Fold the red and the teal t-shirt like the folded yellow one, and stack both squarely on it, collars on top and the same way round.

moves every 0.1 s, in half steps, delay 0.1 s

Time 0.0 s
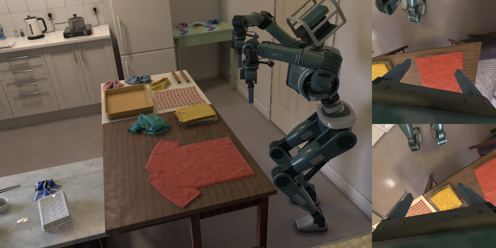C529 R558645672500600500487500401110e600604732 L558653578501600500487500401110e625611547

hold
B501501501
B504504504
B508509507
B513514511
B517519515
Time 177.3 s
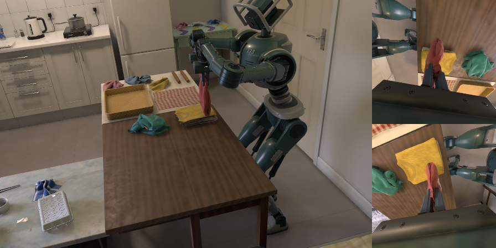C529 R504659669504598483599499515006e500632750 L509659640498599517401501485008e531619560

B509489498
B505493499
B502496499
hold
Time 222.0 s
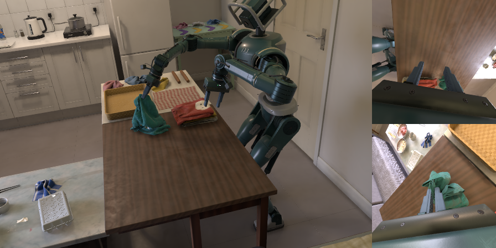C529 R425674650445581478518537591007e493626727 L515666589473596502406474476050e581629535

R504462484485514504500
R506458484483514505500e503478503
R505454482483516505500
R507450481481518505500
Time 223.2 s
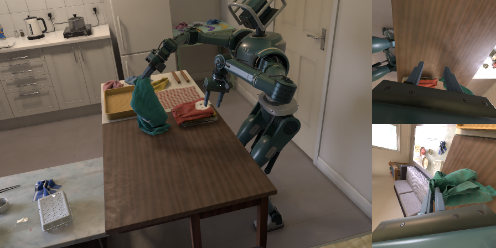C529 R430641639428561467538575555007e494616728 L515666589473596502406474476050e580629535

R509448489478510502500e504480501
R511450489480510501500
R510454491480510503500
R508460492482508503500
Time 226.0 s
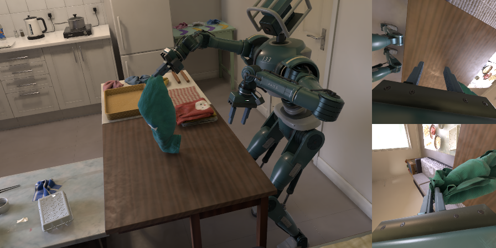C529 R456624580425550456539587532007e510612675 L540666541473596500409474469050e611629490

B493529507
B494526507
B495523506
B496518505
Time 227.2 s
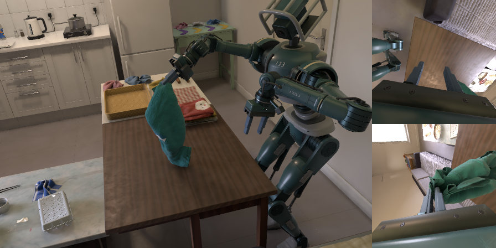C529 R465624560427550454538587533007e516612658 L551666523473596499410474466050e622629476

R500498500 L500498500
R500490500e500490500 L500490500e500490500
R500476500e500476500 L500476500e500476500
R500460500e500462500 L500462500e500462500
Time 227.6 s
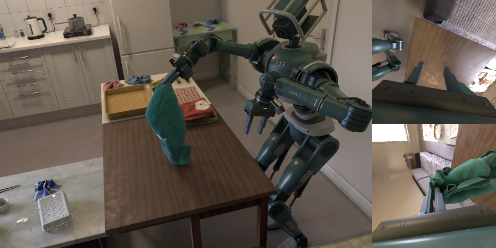C529 R465621560427550454538587533007e516609658 L551664523473596499410474466050e622627476

R500450500e502454499 L500452500e498456501
R500450500e502454499 L500450500e498456501
R502458499e500460500 L501456502e498460501
R500456500e500460500 L500458500e498460501
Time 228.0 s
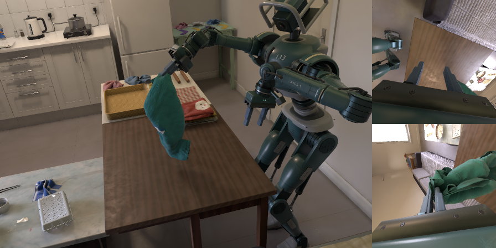C529 R465612560427550454538587533007e516600658 L551655523473596499410474466050e622618476

R500460500e500460500 L500462500e500460500
R500462500e500460500 L500462500e502460499
R500460500e500460500 L500460500e500460500
R501458502e500460500 L500460500e500462500
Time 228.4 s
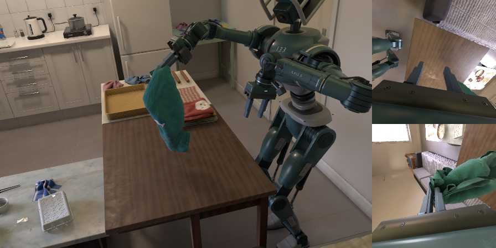C529 R465604560427550454538587533007e517591658 L551646523473596499410474466050e622609476

R501460502e500462500 L500462500e500462500
R500466500e498466501 L500466500e500464500
R500470500e498464501 L500470500e502462499
R500478500e499470502 L500478500e504468499
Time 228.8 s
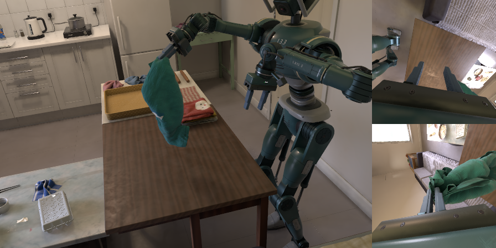C529 R465595560427549454538587533007e516583658 L551638523473596499410474466050e622601476

L500490500
hold
hold
hold
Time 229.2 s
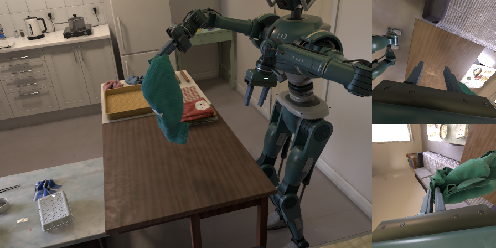C529 R465594560427550454538587533007e516582658 L551636523473596499410474466050e622599476

hold
hold
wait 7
R505502509
R510504520498500499500
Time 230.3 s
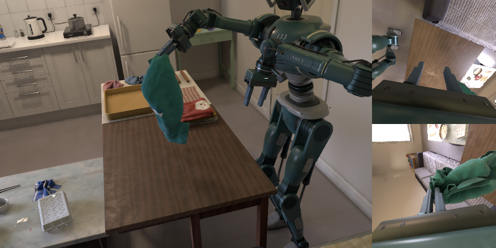C529 R465594560427550454538587533007e516582659 L551636523473596499410474466050e622599476

R512504528497498497500
R513506534495498495500
R514508538495498495500
R517508541495500495500
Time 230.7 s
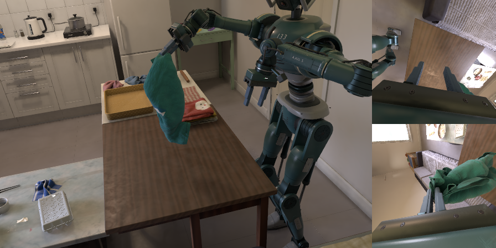C529 R468595566428550451539587531007e515584667 L551636523473596499410474466050e622599476

R520506544496498495500
R521508546496498495500
R520510549494498493500
R522510550494498493500
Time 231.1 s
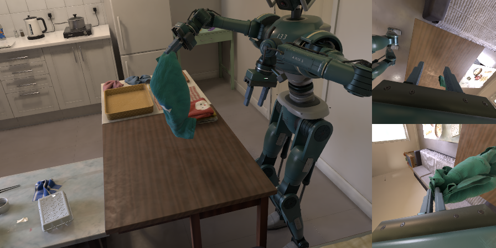C529 R472597576431551449542586529007e516586678 L551636523473596499410474466050e622599476

R522510550494498493500
R522510550494498493500
R522510550495498495500
R521510548495498495500e519506555
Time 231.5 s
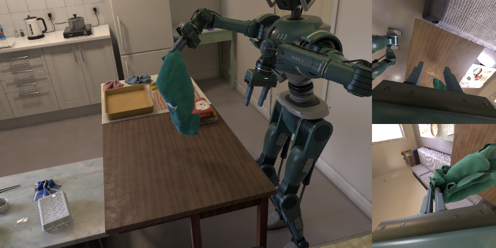C529 R477599587434552445546585525007e519590691 L551636523473596499410474466050e622599476

R518508545494498493500
R517506541495498495500
R516508537496498495500
R515508533496498495500
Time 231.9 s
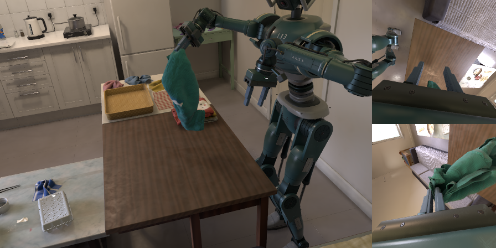C529 R481601596437552442548585523007e523591701 L551636523473596499410474466050e622599476

R514506529
R511504524498500499500
R506502513498500499500
hold
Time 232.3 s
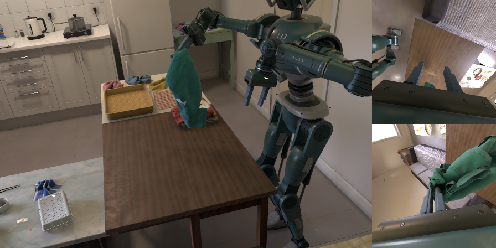C529 R484602602438552441550584521007e526593706 L551636523473596499410474466050e622599476

hold
hold
hold
R500500500
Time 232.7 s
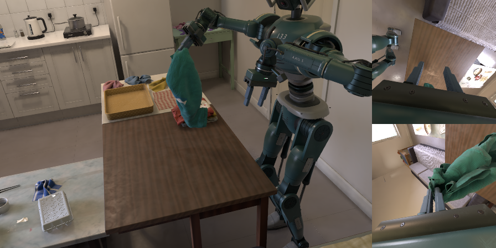C529 R484602602438552441550584521007e526593706 L551636523473596499410474466050e622599476

hold
hold
hold
hold
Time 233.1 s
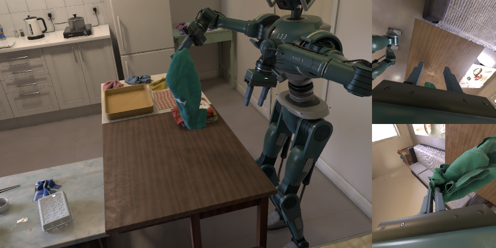C529 R484602602438552441550584521007e526593706 L551636523473596499410474466050e622599476

hold
hold
hold
hold
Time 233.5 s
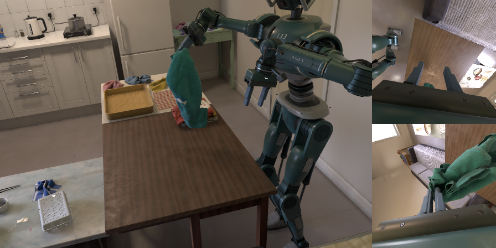C529 R484602602438552441550584521007e526593706 L551636523473596499410474466050e622599476

hold
hold
hold
hold
hold
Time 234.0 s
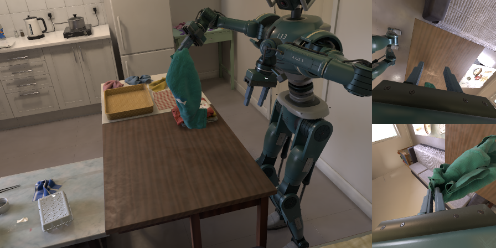C529 R484602602438552441550584521007e526593706 L551636523473596499410474466050e622599476

hold
hold
hold
hold
hold
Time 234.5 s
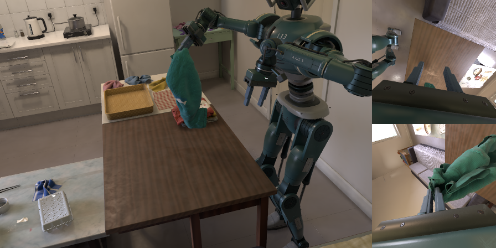C529 R484602602438552441550584521007e526593706 L551636523473596499410474466050e622599476

hold
R498496501 L495508505499504502500
R498494499500502500500 L489518511495508504500
R498492499500504500500 L483524515493512504500
R496492499 L479526516493512506500
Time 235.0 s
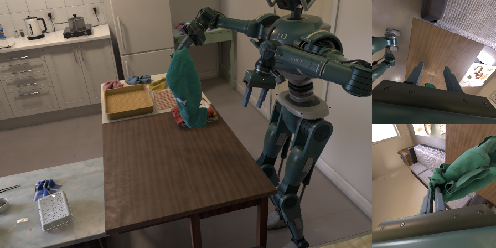C529 R483601602438552442551584520007e525592705 L549639525471596498409471471050e619599476

R496492499498504501500 L479526516493512506500
R496490499498504501500 L480528518491514507503
R496490499501504502500 L479532520491516507500
R496488499501504502500 L477532521492516508500
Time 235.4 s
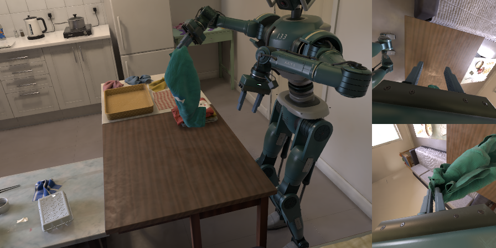C529 R482599602436551443551584519007e525592704 L544645529466594495408466483053e614599476

R496488499500504500500 L477534521490516509500
R496488499500506500500 L477536521490518509500
R494488500500506500500 L473536524490520509500
R493488498499506502500 L473536524488520509503
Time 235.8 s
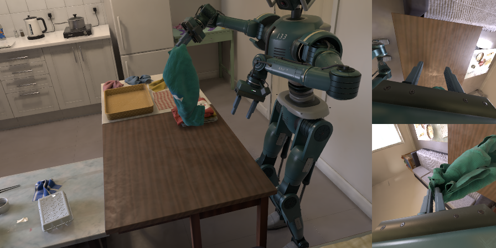C529 R481597601434551446551584517007e524590703 L539653533459591494409459498053e607601477

R493488498499506502500 L474536526488520509500
R495488497 L474536526488520509500
R496486499500506500500 L474536526486520510500
R494486500500506500500 L474534526487522512500
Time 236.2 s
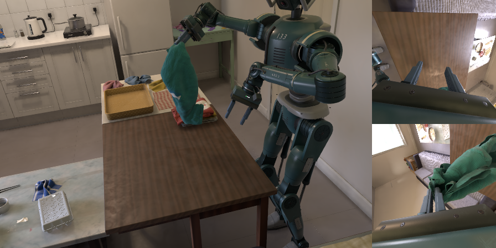C529 R480594601431551448551585515007e523588701 L533661539452587492413453515056e597605479

R493486498500506500500 L474532526487524512500
R495486497501506502500 L474530528487524512500
R495486497499508502500 L477526529486524510503
R494486500498508501500 L479522529486524510500
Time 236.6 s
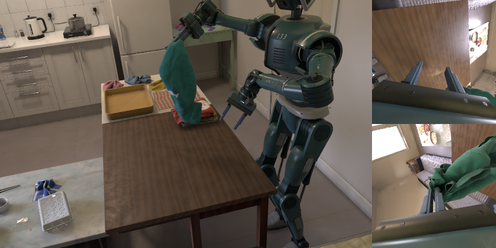C529 R479591600428550452551585512007e523587698 L528667545444582493421449535056e590609482

R494486500500506500500 L478516527487524512500e472506512
R495486497501506502500 L480512526485524512505
R495488497501506502500 L483506528483522515500
R494488500499506502500 L485504529482518517500
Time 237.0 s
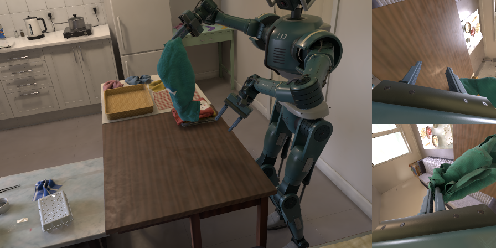C529 R477589600426550455551585510007e522585696 L523670550435576494434447553061e583611485

R494486500498506501500 L487502527481516522500
R494486500500506500500 L485502527479514522500
R495486497501506502500 L487502527479514522500
R495488497 L485502529481514522503
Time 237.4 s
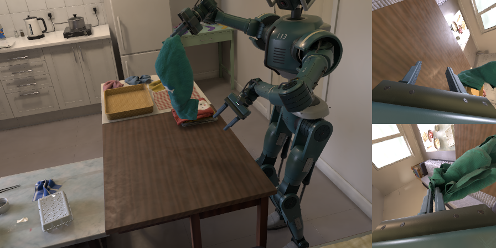C529 R476586600423549458551586508007e522583694 L520670556423563492449447568061e576615490

R496488499501504502500 L487502528481514522500
R494488500501506502500 L487500528479514522500
R494488500501506502500 L487500527479512522500
R496488499498506501500 L486500525481512520500e471512529
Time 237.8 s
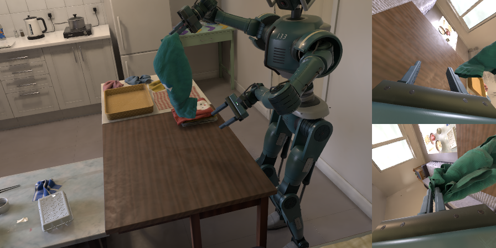C529 R475583600421548461550586506007e521581692 L517671562413549492465451580064e570620496

R496488499498506501500 L488502524481514520500e474508526
R496488499501504502500 L490500524481514522500
R495490497501504502500 L492502523482512519500
R495490497501504502500 L490502524482512519503
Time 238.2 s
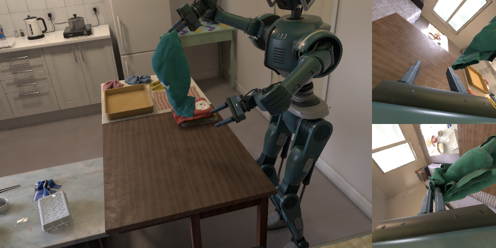C529 R474581599420547464549587504007e521580690 L515671567406534495480459589064e564622501

R496490499500504500500 L490500524482512519500
R496490501500506500500 L494502522482512519500e490518517
R498492499 L495500520484512517500e503526510
R498492499501504502500 L495500520484512517500e509532504
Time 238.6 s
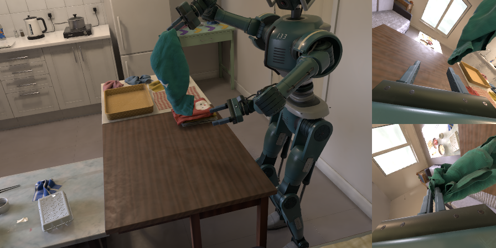C529 R473579599418547467549587503007e521578688 L513671572402521500493468595067e562626505

R498492499499504502500 L495500518484512517500e513532503
R496492499499504502500 L497502518484510517500e511530503
R496492499501504502500 L497500518486510516500e504520507
R498494499500504500500 L497500518487510514500e498510509
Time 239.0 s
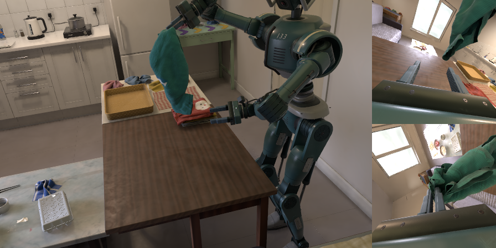C529 R472577599417546469548588501007e521577686 L512671576401509506504479598067e564632506

R498494501500504500500 L498500515487510514500e504512505
R498494501 L500502515487508514500e507518502
R498494499501504502500 L501500512487508514500e507516502
R498494499 L501500512489508511503
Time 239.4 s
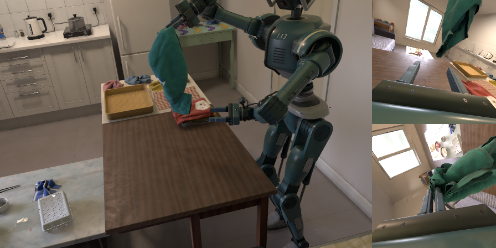C529 R472576599416546471548588500007e521576685 L512671579401499512512490599067e565635507

R499494498 L501500510491508511500
R500496500498502501500 L499500511491508511500e504510501
R498496501498504501500 L499500511492506508500e510514497
L502500508493504506500e510512497
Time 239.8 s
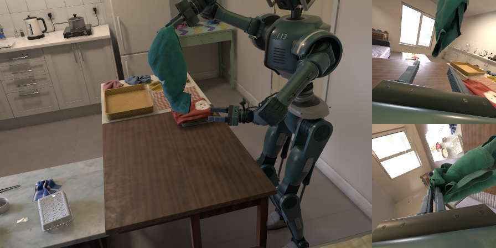C529 R472575599415545473547588499007e521576684 L512671581402493517518498598070e566637507

L501500504495502505500
L501500502
hold
hold
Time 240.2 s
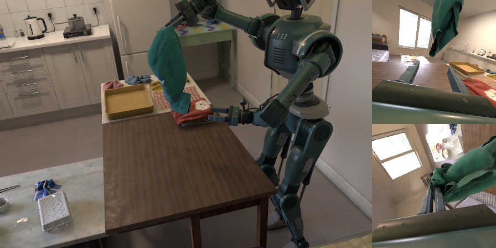C529 R471575599415545473547588499007e521575684 L512671582402491518518500598070e566638507

hold
R500498500
hold
hold
hold
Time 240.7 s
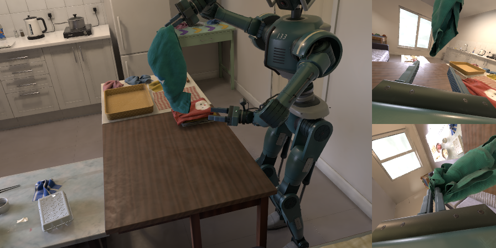C529 R471575599415545473547588499007e521575684 L512671582402491518518500598070e566638507

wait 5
L494500500501504502500
L489500499502506506497
L485500498503506510500
L483500498503508512500
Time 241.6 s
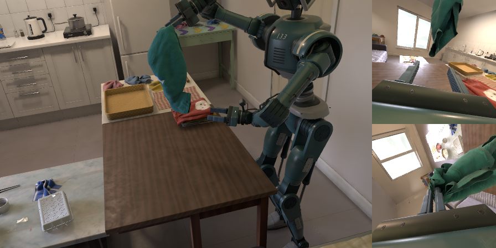C529 R471575599415545473547588499007e521575684 L510671582403488521521500598067e566637507

L479500500503508512500
L477498498503510512500e504506501
L473498501504510514500
L473500501504512515497
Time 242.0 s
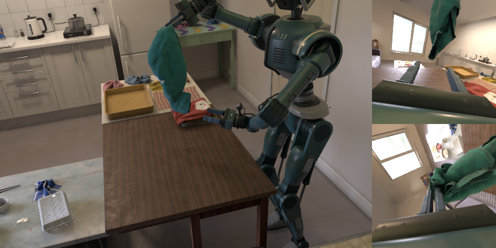C529 R471575599415545473547588499007e521575684 L506671582406479527528499596067e566638507

L470498504506512515500
L468498503506512515500
L466496503505512517500
L466496503505512517500
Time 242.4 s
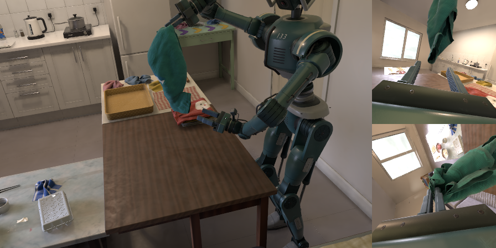C529 R471575599415545473547588499007e521575684 L499670582412467534536499593064e564639511

L464496504503508512500
L462496506
L461494511500500500497
L460494513500500500497
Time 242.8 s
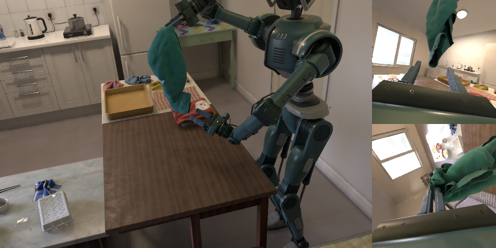C529 R471575599415545473547588499007e521575684 L491669583416460537541500591064e561639515

L461494515e482494524
L461492515e480494526
L464492518
L465492518
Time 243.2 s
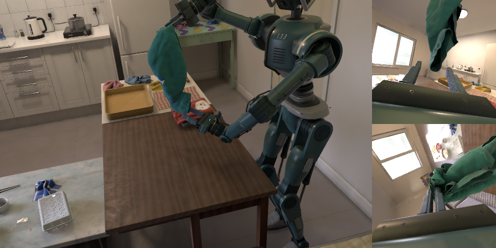C529 R471575599415545473547588499007e521575684 L483668587417459537541500591061e557639521

L465492518
L467492517
L471492516
L475494515
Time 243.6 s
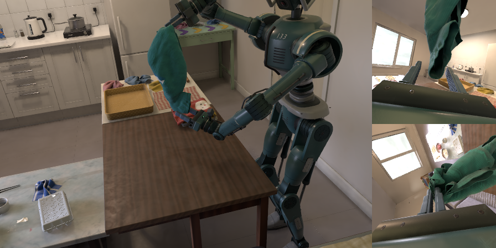C529 R471575599415545473547588499007e521575684 L475666591417459537541500591061e555639526

L477494513
L480496512
L489498507
hold
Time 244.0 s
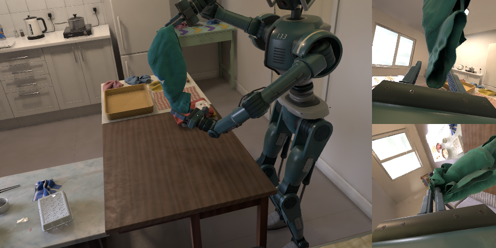C529 R471575599415545473547588499007e521575684 L471665593417459537541500591061e554639529

hold
hold
L500498500500500500491
L498494501500500500481
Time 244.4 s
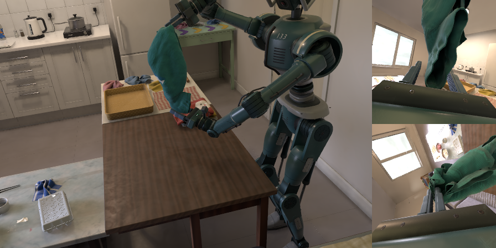C529 R471575599415545473547588499007e521575684 L471665593417460537541500591057e554639529

L498492499
L498494499500500500484
L498496501
hold
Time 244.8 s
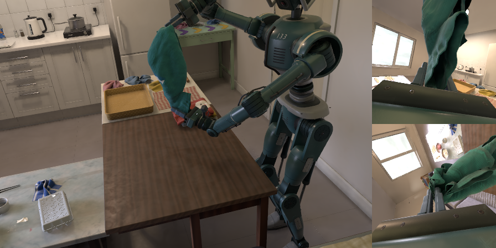C529 R471575599415545473547588499007e521575684 L470664593417460537541500591032e554638529

L501498502
L500498500500500500493
hold
hold
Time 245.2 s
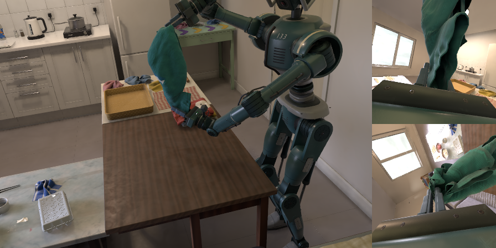C529 R471575599415545473547588499007e521575684 L470664593417460537541500591025e553638529

L500500500500500500490
L500500500500500500490
hold
L500500500500500500504
